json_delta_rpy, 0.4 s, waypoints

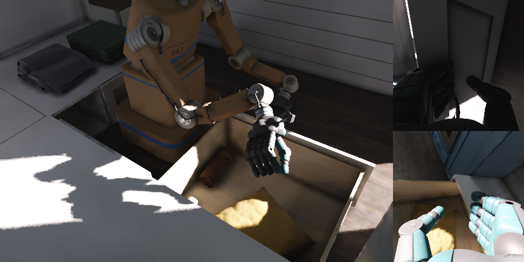R 815 -330 463, 57 -61 -55, -37 -79 49, 63, tips 0 -48 180, 43 41 183, 14 41 183, -14 41 183, -43 41 183. L 596 77 224, -2 -84 -54, -4 54 -84, 29, tips 0 34 180, 43 -21 183, 14 -21 183, -14 -21 183, -43 -21 183. Camera 1056 -993 1263, -48 56 -67, 79 60 -7

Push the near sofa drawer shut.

{"right": {"position": {"x": 1.0, "y": 0.0, "z": 1.1}, "rotation": {"roll": 2.5, "pitch": -1.0, "yaw": -3.9}, "grip": 0.31, "thumb": {"thumb_x": 0.0, "thumb_y": 7.3, "thumb_z": 0.0}, "index": {"index_x": 0.0, "index_y": -7.8, "index_z": 0.0}, "middle": {"middle_x": 0.0, "middle_y": -7.8, "middle_z": 0.0}, "ring": {"ring_x": 0.0, "ring_y": -7.8, "ring_z": 0.0}, "little": {"little_x": 0.0, "little_y": -7.8, "little_z": 0.0}}, "left": {"position": {"x": 0.4, "y": -101.1, "z": 7.2}, "rotation": {"roll": 0.1, "pitch": 6.7, "yaw": 0.2}, "grip": 0.10, "thumb": {"thumb_x": 0.0, "thumb_y": -7.5, "thumb_z": 0.0}, "index": {"index_x": 0.0, "index_y": 6.6, "index_z": 0.8}, "middle": {"middle_x": 0.0, "middle_y": 6.6, "middle_z": 0.8}, "ring": {"ring_x": 0.0, "ring_y": 6.6, "ring_z": 0.8}, "little": {"little_x": 0.0, "little_y": 6.6, "little_z": 0.8}}}
